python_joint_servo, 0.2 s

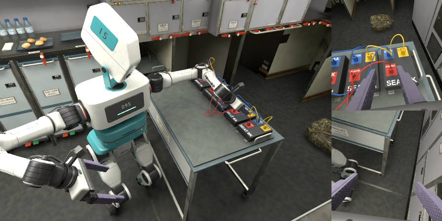R joints 135 68 -117 101 -41 78 126, 428 -229 1066, 6 63 -78, 99 -10 0, 128. L joints 87 80 -76 113 46 -109 -86, 435 582 993, 21 70 -68, 96 -28 0, 45. Torso joints 291. Base. Camera 844 -325 1728, -59 48 -64, 62 78 1
right.servo_j([2.351, 1.189, -2.049, 1.757, -0.710, 1.360, 2.201])
right.gripper.move(0.128)
left.servo_j([1.515, 1.400, -1.330, 1.964, 0.799, -1.897, -1.507])
left.gripper.move(0.045)
torso.move(0.291)
base.move(0.000, 0.000, 0.000)

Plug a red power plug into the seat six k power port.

left.servo_j([1.546, 1.429, -1.271, 2.030, 0.960, -1.980, -1.479])
